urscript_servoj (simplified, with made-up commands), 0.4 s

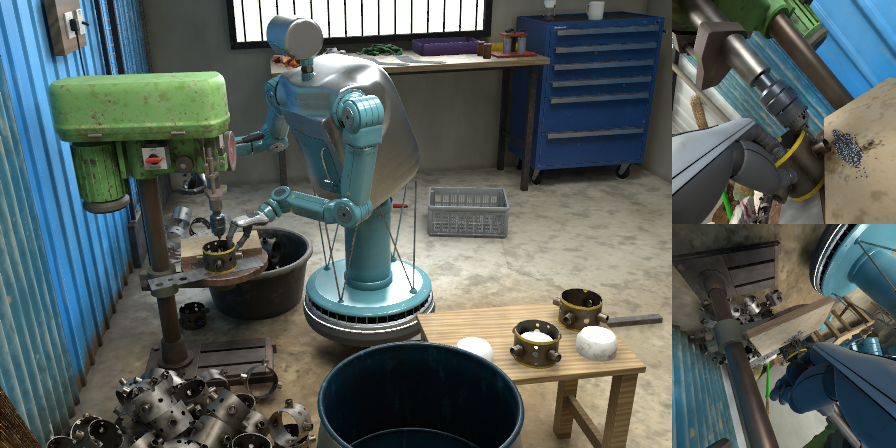R joints 4 41 22 94 -66 73 -23, 517 -378 173, 89 45 -3, -39 74 -55, 0, tips 14 55 119, 21 43 122, 4 50 126. L joints 24 -6 -68 86 -67 -75 84, 462 -78 55, 47 1 -88, -88 -10 -47, 1, tips 15 -40 124, 21 -55 125, 4 -57 125. Torso joints 45. Base. Camera 1139 1700 897, -47 -79 -38, -85 52 -4
right: servoj([0.0704, 0.7186, 0.3905, 1.6331, -1.1491, 1.2818, -0.4053])
right: rq_move(255)
right: set_thumb([0.014, 0.055, 0.119])
right: set_index([0.021, 0.043, 0.122])
right: set_middle([0.004, 0.050, 0.126])
left: servoj([0.4185, -0.0989, -1.1953, 1.5040, -1.1661, -1.3112, 1.4641])
left: rq_move(253)
left: set_thumb([0.015, -0.040, 0.124])
left: set_index([0.021, -0.055, 0.125])
left: set_middle([0.004, -0.057, 0.125])
set_torso([0.045])
set_base([0.000, 0.000, 0.0000])

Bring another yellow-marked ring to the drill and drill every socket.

right: servoj([0.0642, 0.7321, 0.3973, 1.6331, -1.1457, 1.2940, -0.3987])
right: set_thumb([0.020, 0.078, 0.102])
right: set_index([0.017, 0.022, 0.109])
right: set_middle([0.005, 0.034, 0.117])
left: servoj([0.4187, -0.0991, -1.1981, 1.5012, -1.1721, -1.3117, 1.4689])
left: rq_move(254)
left: set_thumb([0.017, -0.050, 0.121])
left: set_index([0.021, -0.047, 0.123])
left: set_middle([0.004, -0.053, 0.123])
